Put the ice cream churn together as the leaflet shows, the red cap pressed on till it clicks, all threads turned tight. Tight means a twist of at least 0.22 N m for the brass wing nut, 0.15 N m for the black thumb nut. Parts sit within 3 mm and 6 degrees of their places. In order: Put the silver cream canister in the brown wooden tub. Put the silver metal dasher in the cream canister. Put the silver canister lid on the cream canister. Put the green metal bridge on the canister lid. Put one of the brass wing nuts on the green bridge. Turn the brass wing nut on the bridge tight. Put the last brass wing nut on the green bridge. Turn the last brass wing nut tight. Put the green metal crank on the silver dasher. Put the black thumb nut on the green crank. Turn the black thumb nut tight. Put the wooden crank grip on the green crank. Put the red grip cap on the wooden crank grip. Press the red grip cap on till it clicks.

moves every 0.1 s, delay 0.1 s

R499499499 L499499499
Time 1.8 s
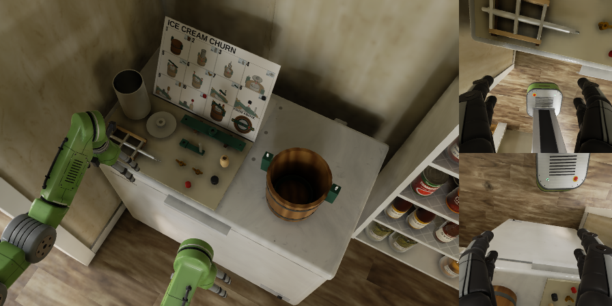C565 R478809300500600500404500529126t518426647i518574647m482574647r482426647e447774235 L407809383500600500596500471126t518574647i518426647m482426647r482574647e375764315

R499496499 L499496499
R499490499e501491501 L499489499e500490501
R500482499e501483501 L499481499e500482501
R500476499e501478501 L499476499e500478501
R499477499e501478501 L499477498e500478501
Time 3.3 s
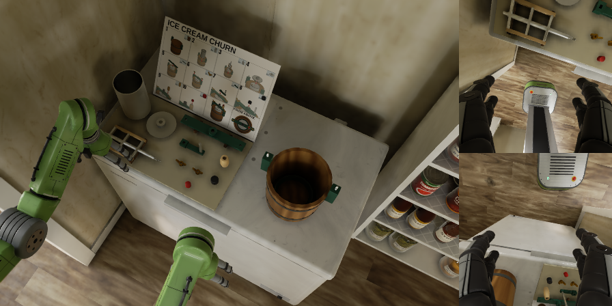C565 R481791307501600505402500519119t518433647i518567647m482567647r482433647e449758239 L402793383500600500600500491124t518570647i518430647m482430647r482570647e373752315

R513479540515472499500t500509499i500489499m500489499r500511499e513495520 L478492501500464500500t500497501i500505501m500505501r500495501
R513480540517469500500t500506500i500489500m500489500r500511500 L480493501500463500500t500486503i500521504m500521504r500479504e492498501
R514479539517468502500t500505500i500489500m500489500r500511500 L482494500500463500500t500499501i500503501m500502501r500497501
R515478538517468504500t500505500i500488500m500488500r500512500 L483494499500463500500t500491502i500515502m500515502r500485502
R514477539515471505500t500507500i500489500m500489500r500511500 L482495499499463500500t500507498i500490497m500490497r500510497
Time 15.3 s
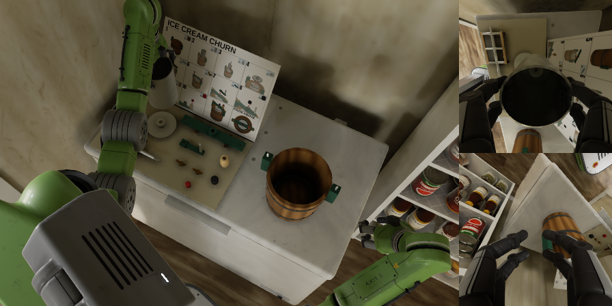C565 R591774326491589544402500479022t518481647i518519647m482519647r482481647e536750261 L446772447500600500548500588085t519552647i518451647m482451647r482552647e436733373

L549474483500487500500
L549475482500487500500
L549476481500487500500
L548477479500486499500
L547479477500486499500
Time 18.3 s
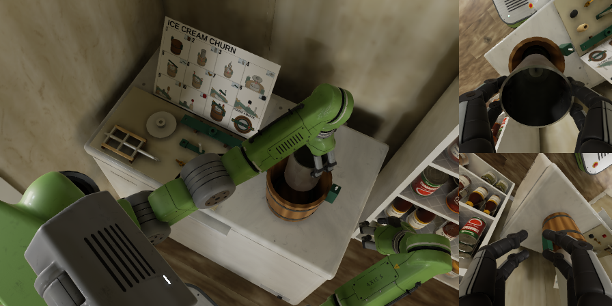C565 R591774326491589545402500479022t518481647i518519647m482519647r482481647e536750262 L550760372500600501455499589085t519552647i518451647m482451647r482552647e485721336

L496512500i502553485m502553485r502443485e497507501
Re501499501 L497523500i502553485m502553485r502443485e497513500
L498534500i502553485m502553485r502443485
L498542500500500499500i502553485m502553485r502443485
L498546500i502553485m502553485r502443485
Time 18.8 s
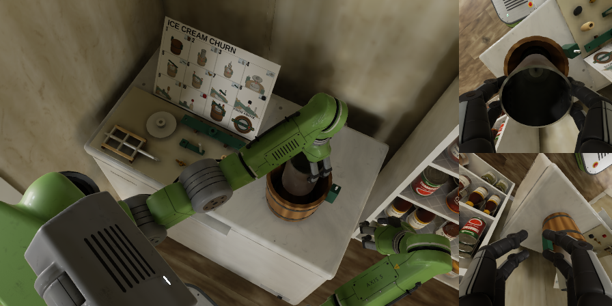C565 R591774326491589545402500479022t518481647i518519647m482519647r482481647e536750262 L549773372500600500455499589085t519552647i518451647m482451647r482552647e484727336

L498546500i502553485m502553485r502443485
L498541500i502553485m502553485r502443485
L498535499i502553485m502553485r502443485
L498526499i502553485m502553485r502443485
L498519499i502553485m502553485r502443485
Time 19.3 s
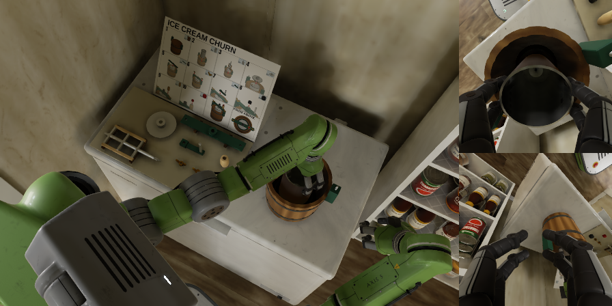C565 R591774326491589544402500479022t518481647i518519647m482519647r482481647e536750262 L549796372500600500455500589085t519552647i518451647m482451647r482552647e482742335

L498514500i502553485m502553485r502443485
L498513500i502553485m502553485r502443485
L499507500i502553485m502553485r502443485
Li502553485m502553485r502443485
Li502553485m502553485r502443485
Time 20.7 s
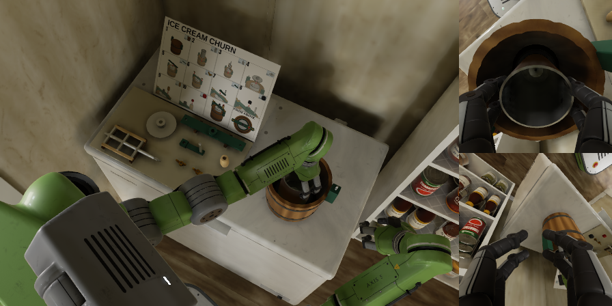C565 R591774326491589545402500479022t518481647i518519647m482519647r482481647e536750262 L549803373500600501455500589085t519552647i518451647m482451647r482552647e481746335

Lt499483500i501528497m501528497r501469497
Lt500499500i500500501m500500501r500500501
Lt500501500i500499500m500499500r500501500
Lt500502500i500499500m500499500r500501500
Lt500502500i500499500m500499500r500501500
Lt500502500i500498500m500498500r500502500
Lt500508500i500491500m500491500r500508500
Lt500510499i500487499m500488499r500514499
Lt499508499i500489499r500510499
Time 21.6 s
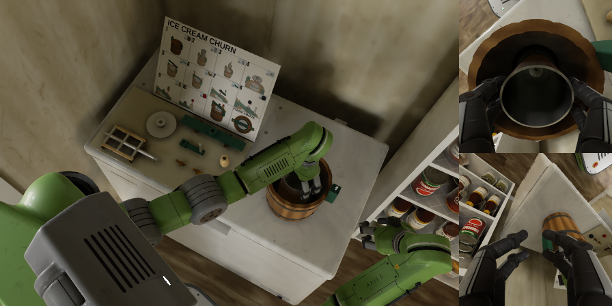C565 R591774326491589545402500479022t518481647i518519647m482519647r482481647e536750262 L549803373500600501455500589095t519557647i518446647m482446647r482557647e481746335

Lt499503500r500503500
Li500498500m500498500
hold
Lr500499500
hold
L499492500
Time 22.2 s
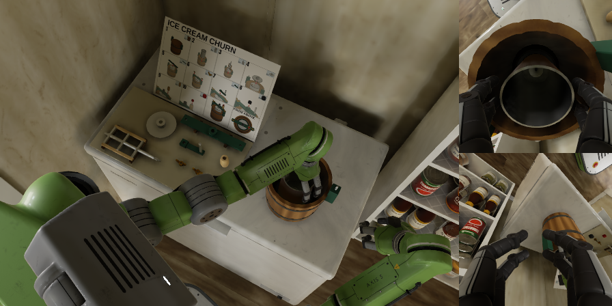C565 R591774326491589545402500479022t518481647i518519647m482519647r482481647e536750262 L549803373500600501455500589113t518565647i518435647m482435647r482565647e481746335

L499478500
L497462500t500495500i500506500m500505500r500495500
L493452499500499500500t500489500i500511500m500511500r500489500
L483449500500494500500t500489500i500512500m500512500r500488500
L470454501500487501500t500492500i500512500m500512500r500488500
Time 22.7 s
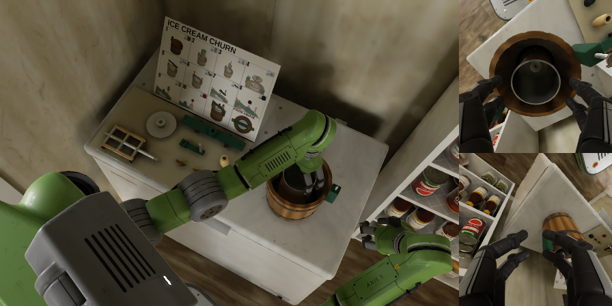C565 R591774326491589545402500479022t518481647i518519647m482519647r482481647e536750262 L546783373501600501452500587095t518555647i518444647m482444647r482556647e480739335

L457467503499482501500t500495500i500512500m500512500r500488500
L448482505499478501500t500496500i500512500m500512500r500488500
L443495506499475501500t500495500i500512500m500512500r500488500
L442504507499472501500t500493500i500512500m500512500r500488500
Re501501501 L442511509499470501500t500491500i500512500m500512500r500488500e460502489
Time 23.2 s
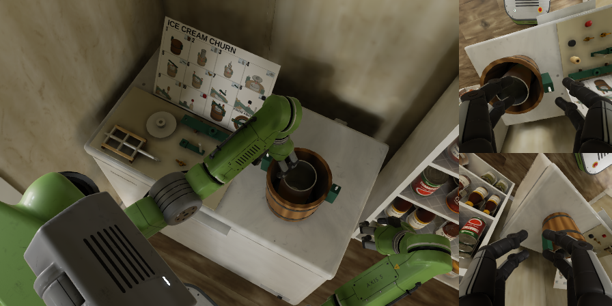C565 R591774326491589545402500479022t518481647i518519647m482519647r482481647e536750262 L521775375501600501420501561070t518547647i518461647m482461647r482539647e462740331

L444515510499469501500t500491500i500512500m500512500r500488500
L445519510499467501500t500491500i500512500m500512500r500488500
L446522510499466501500t500489500i500505500m500505500r500495500
L447523512500466501500t500488500i500505500m500505500r500495500
L448525513500466501500t500487500i500504500m500504500r500496500
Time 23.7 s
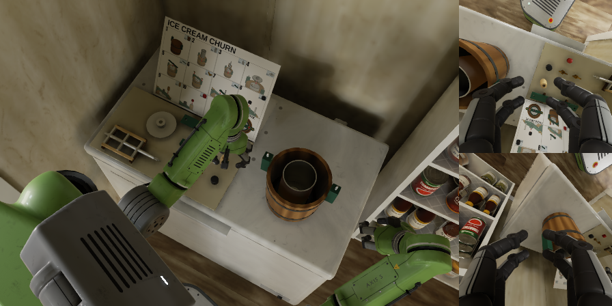C565 R591774326491589545402500479022t518481647i518519647m482519647r482481647e537750262 L492784381501600500400501505041t518532647i518474647m482474647r482526647e444748325

L449526513499466501500t500496499i500507499m500507499r500493499e480521493
Re501498500 L450527513499466501500t500486495i500523492m500523492r500477492e481515492
L451528514500467501500t500498500i500502500m500502500r500498500e483512492
Re500498501 L452527515500469501500t500488497i500511496m500511496r500489496e486514495
L453529515500471501500t500503502i500489504m500489504r500511504
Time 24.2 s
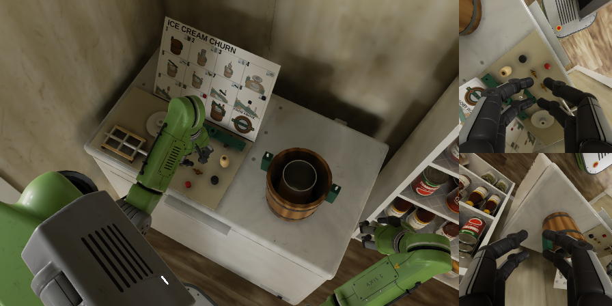C565 R591774326491589544402500479022t518481647i518519647m482519647r482481647e536750262 L466799388501600499416500446017t518520645i518487644m482487644r482513644e434757321

L455529517501472501500
L456530518501474501500i500490503m500490503r500510503
L456531519500477500500
L457532519500482500500
L459533519501487501500
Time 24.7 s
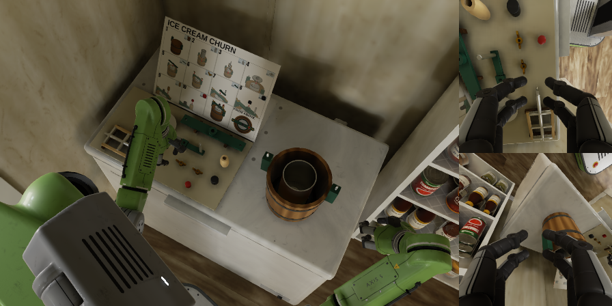C565 R591774326491589545402500479022t518481647i518519647m482519647r482481647e536750262 L442816398501600499447500415027t518522646i518478647m482478647r482522647e430766324

L465532517501492501500
L474529514
L485520508
L494509503501500500500
hold
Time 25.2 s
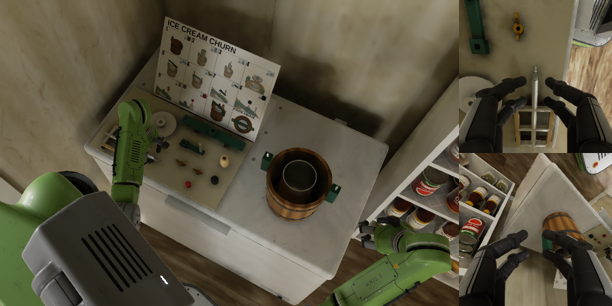C565 R591774326491589544402500479022t518481647i518519647m482519647r482481647e536750262 L430829404501600499454500411028t518522646i518478647m482478647r482522647e427770328

hold
hold
hold
hold
L501499499
hold
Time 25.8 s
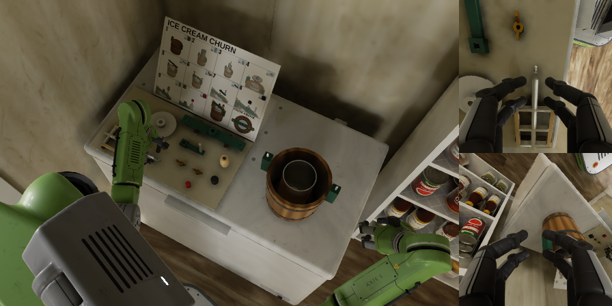C565 R591774326491589544402500479022t518481647i518519647m482519647r482481647e536750262 L431829405501600500454500411028t518522646i518478647m482478647r482522647e427770328

hold
hold
L501506499
L501512499
L500515499
L500513499
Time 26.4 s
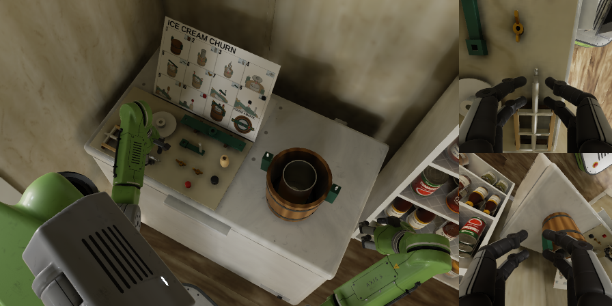C565 R591774326491589544402500479022t518481647i518519647m482519647r482481647e536750262 L431831404501600500454500411028t518522646i518478647m482478647r482522647e428771328

L500507499
hold
hold
Lt500498500i500503500m500503500r500497500
Lt500495500i500505500m500505500r500495500
L499500499i500505500m500505500r500495500
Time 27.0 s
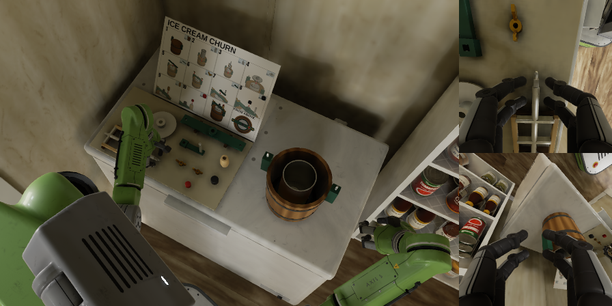C565 R591774326491589544402500479022t518481647i518519647m482519647r482481647e536750262 L431835404501600500454500411027t518522646i518478647m482478647r482521647e428772327

Lt500495500i500505500m500505500r500495500
Lt500495500i500505500m500505500r500495500
L500499499i500505500m500505500r500495500
Lt500495500i500505500m500505500r500495500
Lt500495500i500505500m500505500r500495500
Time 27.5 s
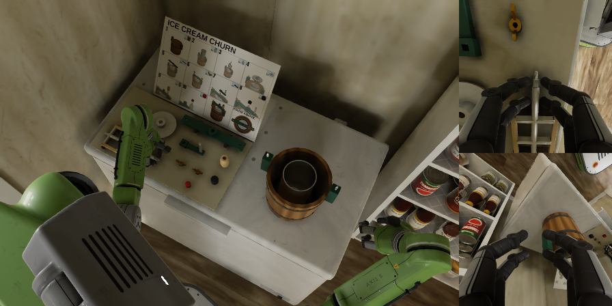C565 R591774326491589544402500479022t518481647i518519647m482519647r482481647e536750262 L431835404501600500454500411012t518514646i518486647m482486647r482514647e428772327

Li500505500m500501500r500499500
Li500506500
Lt500489494i500518491m500519491r500481491
Lt500477486i500533478m500536478r500464478
Lt500468478i500543465m500545466r500454465
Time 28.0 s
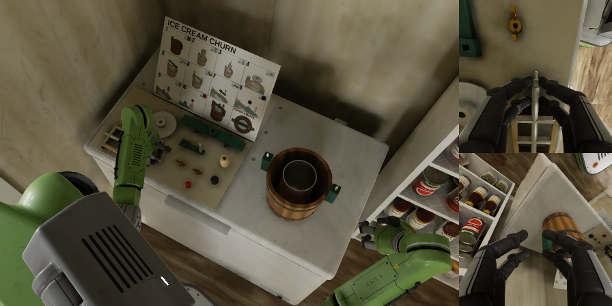C565 R591774326491589544402500479022t518481647i518519647m482519647r482481647e536750262 L431835404501600500454500411004t518510647i518491647m482488647r482512647e428772327

Li500542467
Lt500470480m500543467r500456467
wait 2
L501488499500502502500
L504479499499505504500
L509479498498511508500
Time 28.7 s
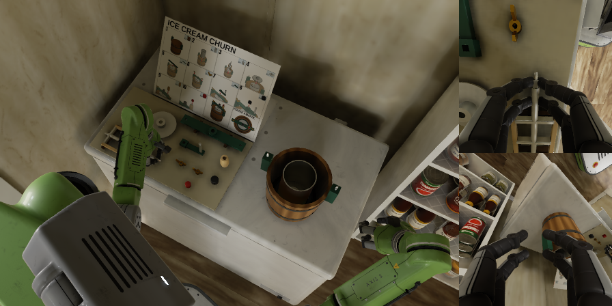C565 R591774326491589544402500479022t518481647i518519647m482519647r482481647e536750262 L431833404500600500453500412001t518508645i518492646m482490646r482510646e428772327

L514484496496516513500
L517485496496519515500
L519484498497519516500
L519484498498520516500
L519482499498520515500
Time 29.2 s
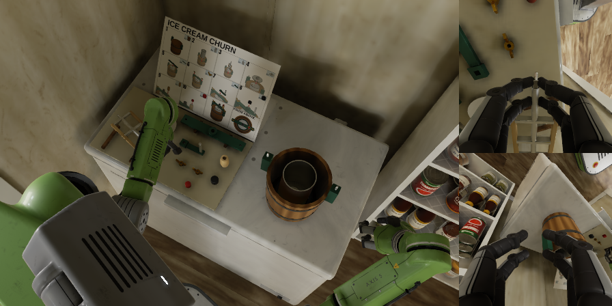C565 R591774326491589544402500479022t518481647i518519647m482519647r482481647e536750262 L438824403478597497432482429001t518508645i518492646m482490646r482510646e433767331

L519480499499520515500
L520479499501520515500
L521478499501520516500
L521478499501520516500e515489497
L522477499502520515500
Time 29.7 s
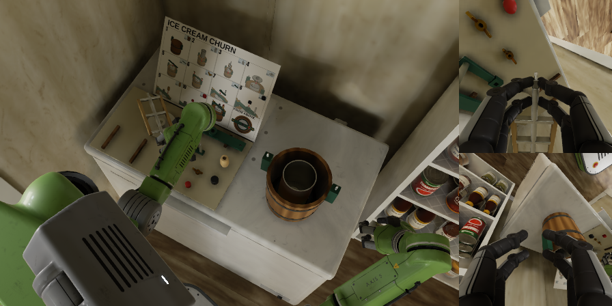C565 R591774326491589544402500479022t518481647i518519647m482519647r482481647e536750262 L448814404452587509419459458001t518509645i518492646m482489646r482510646e441762331

L522476499502520515500
L521475498502520515500
L521474497503520515500
L522474496503520515500
L523473496502520515500
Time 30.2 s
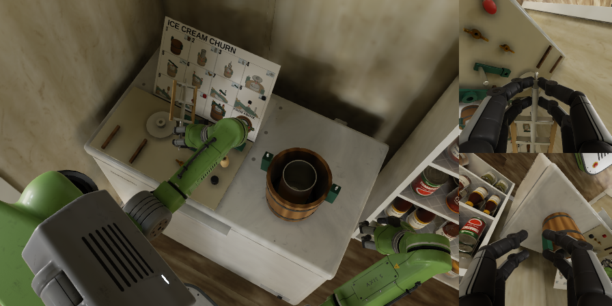C565 R591774326491589544402500479022t518481647i518519647m482519647r482481647e536749262 L460801404437571532423437487001t518509645i518492646m482489646r482510646e447757327

L522472495502519516500
L522472494503518517500
L523472493503518517500
L523472493502518517500
L522472492502518517500
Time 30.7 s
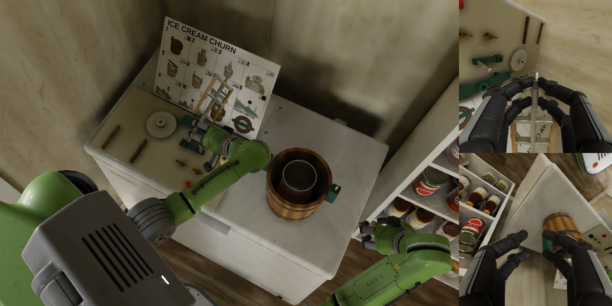C565 R591774326491589544402500479022t518481647i518519647m482519647r482481647e536749262 L473786402435549557445417509001t518509645i518492646m482489646r482510646e450754322

L522472491502518517500
L522473489502517518500
L522473489502516519500
L522474488502516519500
L522475488501516519500
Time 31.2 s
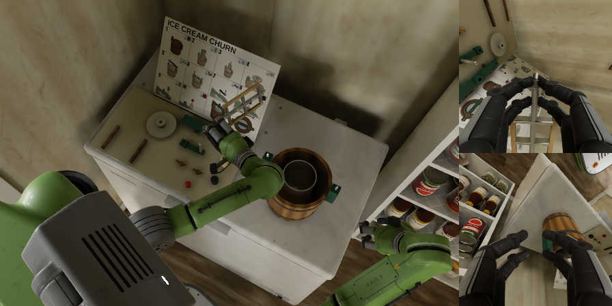C565 R591774326491589544402500479022t518481647i518519647m482519647r482481647e536749262 L486771398444527578481404520001t518509645i518492646m482489646r482509646e451752316

L522475488501515519500
L522476488502514520500
L523478487502514520500
L523480487502514520500
L522481487502514521500e496504494
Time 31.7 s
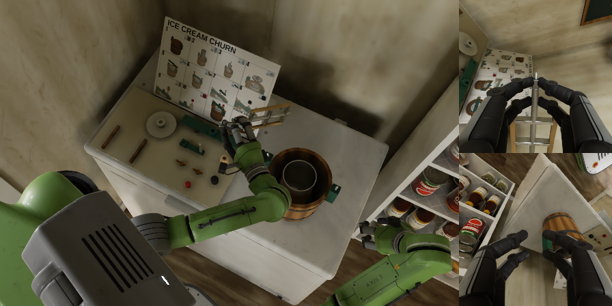C565 R591774326491589544402500479022t518481647i518519647m482519647r482481647e536749262 L501757392463506593527405517001t518509645i518492646m482489646r482509646e449751311

L522482487502513521500e496504495
L522484487501513521500e496503495
Re501499501 L523485488501513521500e496505496
L523488488502512521500e496504496
L524489488502512521500e496500497
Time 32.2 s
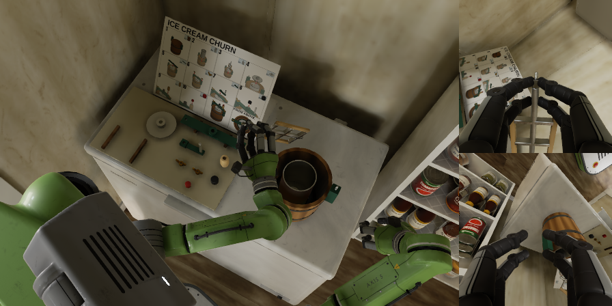C565 R591774326491589544402500479022t518481647i518519647m482519647r482481647e536750262 L514748385487495599565424505001t518509645i518492646m482489646r482509646e447753309

L524492488502513521500e496499497
L524494488502513521500
L525495489502513521500
L525497489502513521500
L526499489502514520500
